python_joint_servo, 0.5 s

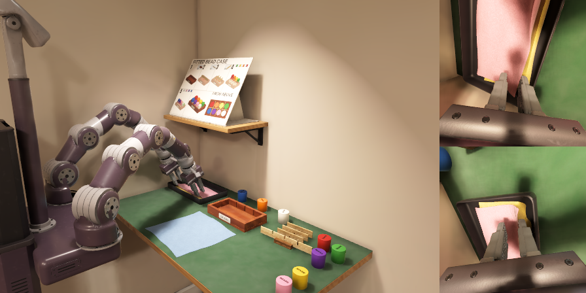R joints -29 51 11 60 -18 38 -49, 613 66 46, 40 0 -92, -92 0 -40, 22. L joints 7 40 10 85 8 21 76, 611 246 49, 41 0 -91, -91 0 -41, 22. Torso joints 561. Base. Camera -219 -1086 613, 62 75 -24, 77 -64 0
right.servo_j([-0.503, 0.890, 0.194, 1.052, -0.312, 0.664, -0.857])
right.gripper.move(0.022)
left.servo_j([0.123, 0.691, 0.183, 1.486, 0.143, 0.361, 1.323])
left.gripper.move(0.022)
torso.move(0.561)
base.move(0.000, 0.000, 0.000)

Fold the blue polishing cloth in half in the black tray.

right.servo_j([-0.496, 0.794, 0.154, 1.105, -0.171, 0.852, -0.980])
right.gripper.move(0.037)
left.servo_j([0.107, 0.603, 0.130, 1.515, 0.052, 0.609, 1.424])
left.gripper.move(0.037)
